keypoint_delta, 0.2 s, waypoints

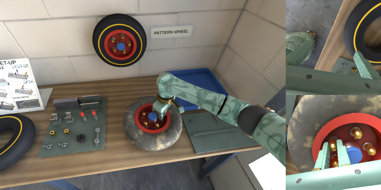R 94 564 389, 1 100 0, -64 1 -77, 17. L -590 474 120, 0 100 -1, -32 1 95, 96. Base. Head -9 47. Camera 674, 0 73 68, 100 0 0

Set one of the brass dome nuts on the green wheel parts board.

R505474497498501496501501506 L500500500 B500500500 E499500
